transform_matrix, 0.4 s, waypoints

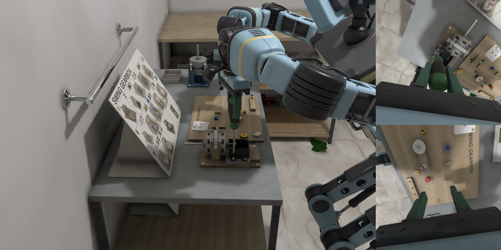R 482 -269 126, 0 0 -100, 100 -6 0, 52. L 495 91 195, -1 1 -100, 27 -96 -1, 32. Base. Camera 596 1053 721, 3 -86 -51, -100 -2 -3
right matrix: 0.059 0.998 0.000 0.482 0.998 -0.059 -0.001 -0.269 -0.001 0.000 -1.000 0.126; gripper: 0.052
left matrix: 0.964 0.266 -0.013 0.495 0.266 -0.964 0.006 0.091 -0.011 -0.009 -1.000 0.195; gripper: 0.032
base: 0.000 0.000 0.000

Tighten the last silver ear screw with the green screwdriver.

right matrix: 0.059 0.998 -0.001 0.482 0.998 -0.059 -0.001 -0.269 -0.001 -0.001 -1.000 0.126
left matrix: 0.356 0.934 -0.011 0.495 0.934 -0.356 0.007 0.093 0.003 -0.013 -1.000 0.195; gripper: 0.000
